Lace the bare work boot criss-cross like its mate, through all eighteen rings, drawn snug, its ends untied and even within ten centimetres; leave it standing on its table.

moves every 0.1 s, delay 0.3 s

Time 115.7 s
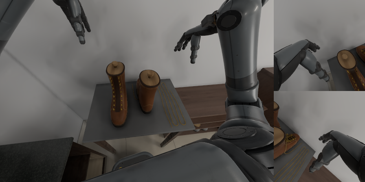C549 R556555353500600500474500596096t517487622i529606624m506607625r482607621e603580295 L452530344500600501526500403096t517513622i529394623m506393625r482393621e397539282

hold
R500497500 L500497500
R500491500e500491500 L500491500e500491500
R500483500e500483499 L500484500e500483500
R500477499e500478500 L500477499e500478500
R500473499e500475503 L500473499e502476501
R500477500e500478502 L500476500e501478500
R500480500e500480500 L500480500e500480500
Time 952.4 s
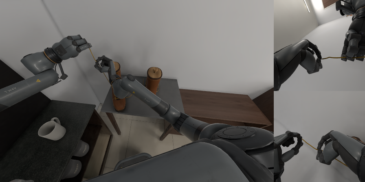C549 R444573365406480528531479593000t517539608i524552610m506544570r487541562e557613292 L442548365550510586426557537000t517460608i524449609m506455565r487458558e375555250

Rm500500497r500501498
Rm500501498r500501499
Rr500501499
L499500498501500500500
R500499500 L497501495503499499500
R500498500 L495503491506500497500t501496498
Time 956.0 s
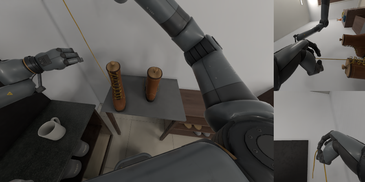C549 R435487357407518469468418547000t517539608i524552609m506545565r487542558e557541326 L433558348545537581418552522003t518468608i525440609m506456575r487460567e371544232

hold
hold
hold
R500500500500499500500
hold
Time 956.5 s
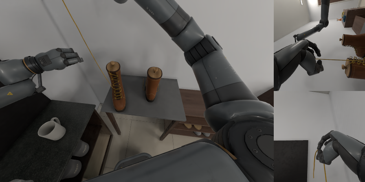C549 R435487357407518469469418547000t517539608i524552609m506545565r487542558e557541326 L433559348545537581418552522003t518468608i525440609m506456575r487460567e371544232

R500500500500500500500
hold
R501500499
R501499499
R500497500
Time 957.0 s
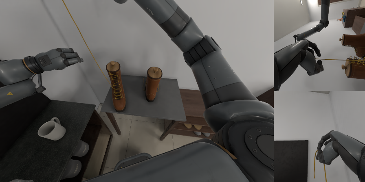C549 R435487357407518468468418547000t517539608i524552609m506545565r487542558e556541326 L433559348545537581418552522003t518468608i525440609m506456575r487460567e371544232

R500495500
R500494499
R500494499
R500494500
R500494500
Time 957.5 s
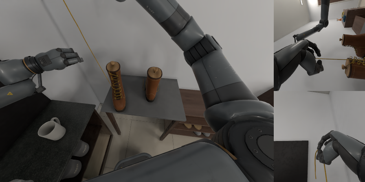C549 R435486357407518468468418547000t517539608i524552609m506545565r487542558e556540326 L433559348545537581418552522003t518468608i525440609m506456575r487460567e371544232

R500494500
R501494499
R501494499
R500494500
R500494500
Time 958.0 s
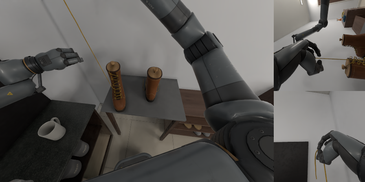C549 R435483357407518468468418547000t517539608i524552609m506545565r487542558e556538326 L433559348545537581418552522003t518468608i525440609m506456575r487460567e371544232

R500494500
R500494500
R500494499
R501494499
R501494499t501506497
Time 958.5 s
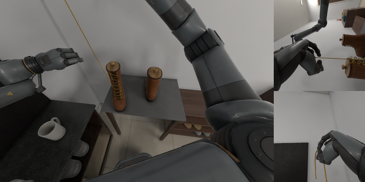C549 R435479357407518468468418547000t517539608i524552609m506545565r487542558e555536326 L433559348545537581418552522003t518468608i525440609m506456575r487460567e371544232

R501494499
R500500500
hold
hold
hold
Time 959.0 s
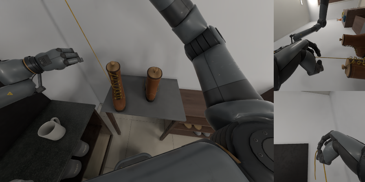C549 R435477356407518468468418547000t517539608i524551609m506545565r487542558e554534326 L433559348545537581418552522003t518468608i525440609m506456575r487460567e371544232

hold
hold
hold
hold
hold
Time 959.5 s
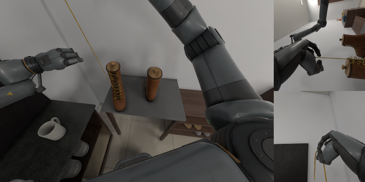C549 R435477357407518468468418547000t517539608i524551609m506545565r487542558e554535326 L433559348545537581418552522003t518468608i525440609m506456575r487460567e371544232

R496507499
R491515499
R483527499500500501500
R477537498
R475544498
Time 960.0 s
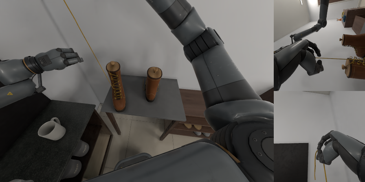C549 R433480356407518468468418547000t517539608i524551609m506545565r487542558e554536326 L433559348545537581418552522003t518468608i525440609m506456575r487460567e371544232

R478546500
R487548503e491537499
R498549506e498540497
R508550509e502542495
R513551511e504544492
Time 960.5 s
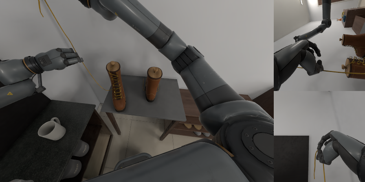C549 R422501356407517468469417547000t517539608i524551609m506545565r487542558e548549327 L433559348545537581418552522003t518468608i525440609m506456575r487460567e371544232

R515550511e504544489
R515551511501499500500e503541487 L501501501
R515551511e502538485 L502502503
R514550511500499501500e501534484 L503505505
R514545510 L505508508
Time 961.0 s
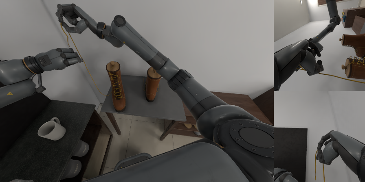C549 R427529361407517469469417547000t517539608i524551609m506545565r487542558e549572324 L433559348545537581418552522003t518468608i525440609m506456575r487460567e371544232

R513537509 L506509511
R512528507 L506510511
R511521506 L506510511
R509517505 L506509510500500500500
R508513504 L506508509
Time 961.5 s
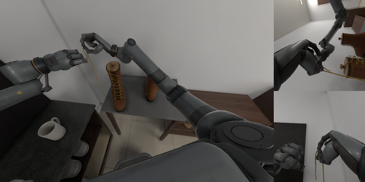C549 R435553367407516468470417546000t517539608i524551609m506545565r487542558e549589316 L435562352545537581418552522003t518468608i525440609m506456575r487460567e371547236

R506508502 L504505506
R503505501 L502502503
R501502501
L500500500
hold
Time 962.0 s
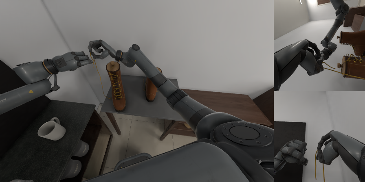C550 R439560369407516468469417546000t517539608i524551609m506545565r487542558e550594313 L438566357545537581418553522003t518468608i525440609m506456575r487460567e372551241

hold
hold
hold
hold
hold
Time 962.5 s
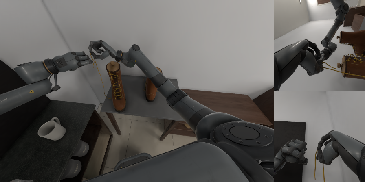C549 R439561369407516468469417546000t517539608i524551609m506545565r487542558e550594313 L438567357545537581418552522003t518468608i525440609m506456575r487460567e372551242

hold
hold
hold
hold
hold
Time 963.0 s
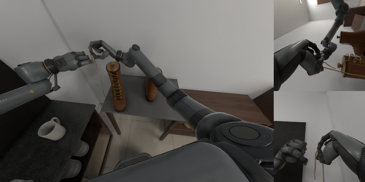C549 R439561369407517468469417546000t517539608i524551609m506545565r487542558e550594313 L438567357545537581418552522003t518468608i525440609m506456575r487460567e372551242

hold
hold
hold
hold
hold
